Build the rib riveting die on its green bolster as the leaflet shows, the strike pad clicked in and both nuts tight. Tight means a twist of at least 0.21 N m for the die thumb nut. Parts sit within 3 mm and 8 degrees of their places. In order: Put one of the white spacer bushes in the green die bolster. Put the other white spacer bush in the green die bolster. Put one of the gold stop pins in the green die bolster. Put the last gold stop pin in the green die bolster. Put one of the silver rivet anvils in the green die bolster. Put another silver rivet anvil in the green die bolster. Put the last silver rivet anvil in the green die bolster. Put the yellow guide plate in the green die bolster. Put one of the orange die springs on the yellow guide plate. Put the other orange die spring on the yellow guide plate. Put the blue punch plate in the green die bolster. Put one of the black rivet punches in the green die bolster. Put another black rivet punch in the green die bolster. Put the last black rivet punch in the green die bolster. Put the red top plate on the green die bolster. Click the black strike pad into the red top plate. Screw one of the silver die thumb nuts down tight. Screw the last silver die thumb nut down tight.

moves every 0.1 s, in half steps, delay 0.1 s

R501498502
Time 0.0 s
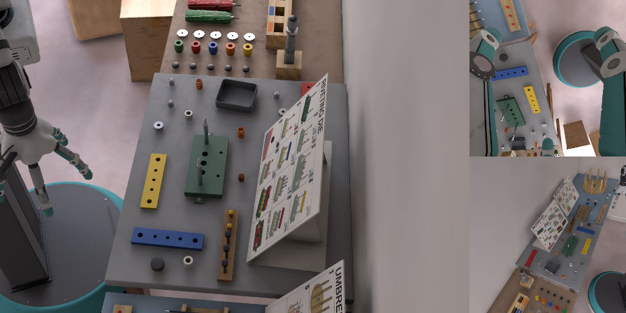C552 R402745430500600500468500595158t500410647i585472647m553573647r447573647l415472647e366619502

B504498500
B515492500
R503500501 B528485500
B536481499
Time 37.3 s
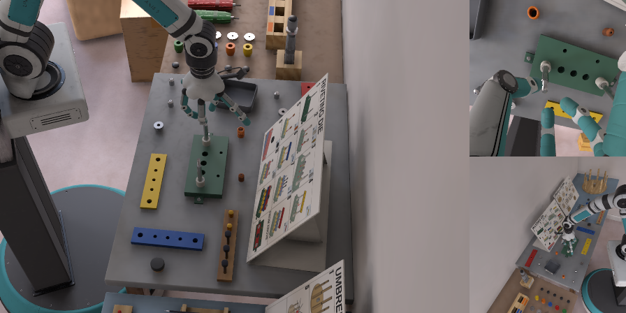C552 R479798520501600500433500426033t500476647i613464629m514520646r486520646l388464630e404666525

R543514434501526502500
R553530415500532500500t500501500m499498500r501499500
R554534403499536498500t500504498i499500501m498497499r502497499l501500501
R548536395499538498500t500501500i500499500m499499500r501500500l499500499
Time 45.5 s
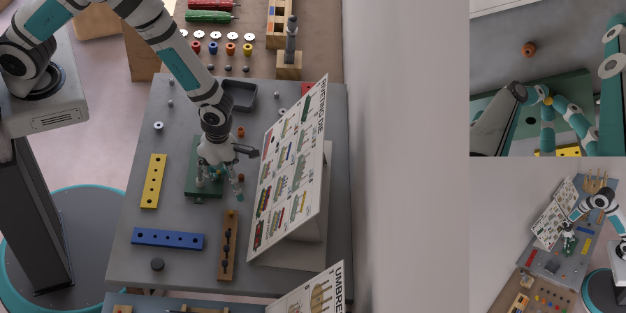C552 R487828494500600500404500472010t500488647i597468642m508511646r492511647l411471645e429683511

Rt500499500r500501500
Rm501501500r499501500
Rt500497500i502500499m502502500r498502500l498499499
Rt500494500i506498496m503505500r496504500l491497495
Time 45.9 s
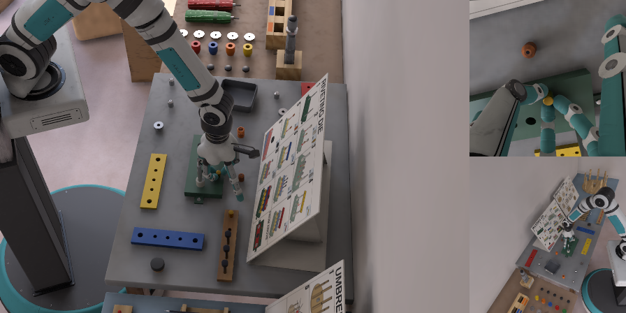C552 R487828494500600500404500472013t500486647i597468642m509512646r491512647l410471645e429683511

Ri508497494m503504500r497504500l487496492
Rt500496500i506498495l487496492
Ri509497493l488496491
Rl489496491
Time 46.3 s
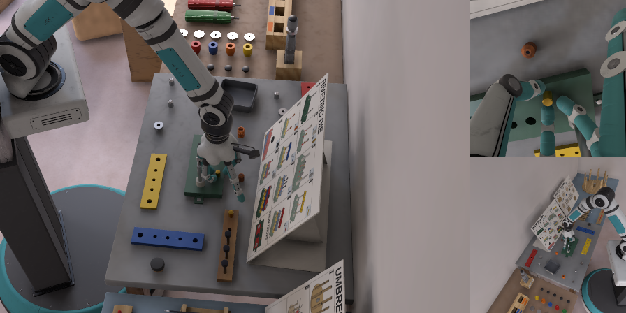C552 R487828494500600500404500472023t500480647i603466638m512516646r488516647l396466636e429683511

hold
Rl495498496
R498494501i504499497
R498480501i504499496l499500499
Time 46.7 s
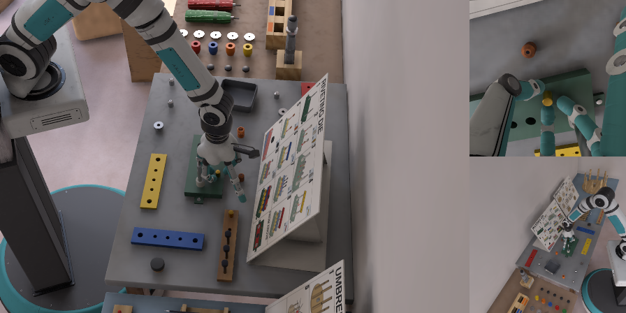C552 R487827494500600500404500472024t500480647i609464633m512516646r488516647l387463629e428683511

R498462501i504499496
R497438499
R497418499l497499497
R498406501l497499497
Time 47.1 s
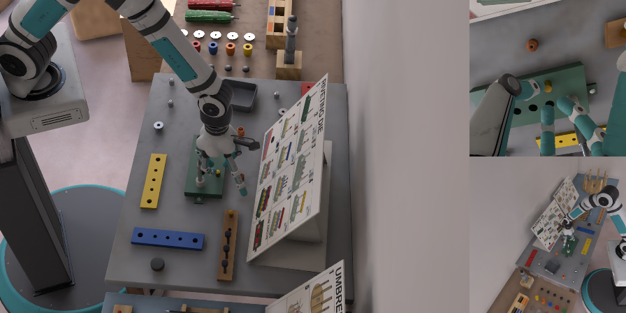C552 R487815494500600500404500472024t500480647i612463629m512516646r488516647l390464632e421677513

R498406501l496499496
R501420497l497499497
R500444491500502500500m499499500l498499498
R503478479500506500500l497499497
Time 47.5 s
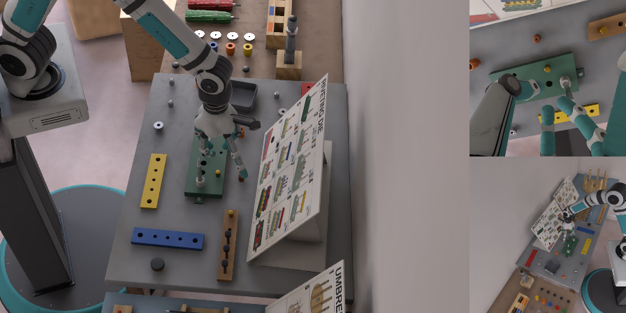C552 R487800493500600500404500472024t500480647i613463629m512516646r488516647l389464631e413671515

R508508462501508502500l498499498
R514534444501514502500
R520552428500518500500l499500499
R521560418499520498500
